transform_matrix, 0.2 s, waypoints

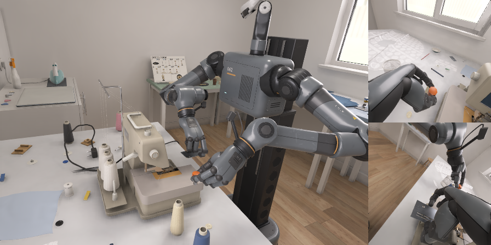R 414 128 872, -1 0 -100, 14 99 0, 23, tips 17 19 108, 26 73 109, 6 45 64, -14 43 56. L 514 304 912, 42 -59 -69, -72 -68 15, 6, tips 17 -31 123, 25 -62 124, 6 -45 64, -14 -43 56. Base. Camera 849 767 1312, -47 -79 -38, -87 49 6
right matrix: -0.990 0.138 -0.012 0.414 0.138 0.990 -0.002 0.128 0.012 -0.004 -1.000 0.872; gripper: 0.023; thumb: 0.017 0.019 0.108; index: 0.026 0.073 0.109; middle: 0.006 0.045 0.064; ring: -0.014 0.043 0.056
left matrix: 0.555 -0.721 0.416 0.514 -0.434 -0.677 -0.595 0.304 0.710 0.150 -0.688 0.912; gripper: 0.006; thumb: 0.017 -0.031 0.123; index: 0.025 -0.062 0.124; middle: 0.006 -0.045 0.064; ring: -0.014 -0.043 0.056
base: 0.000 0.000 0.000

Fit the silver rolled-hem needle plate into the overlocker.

right matrix: -0.979 0.203 -0.029 0.445 0.203 0.979 0.005 0.157 0.030 -0.001 -1.000 0.863; gripper: 0.008; thumb: 0.018 0.029 0.105; index: 0.025 0.063 0.106; ring: -0.013 0.042 0.057
left matrix: 0.554 -0.721 0.415 0.513 -0.434 -0.676 -0.595 0.304 0.710 0.150 -0.688 0.913; gripper: 0.000; thumb: 0.019 -0.043 0.120; index: 0.024 -0.050 0.120
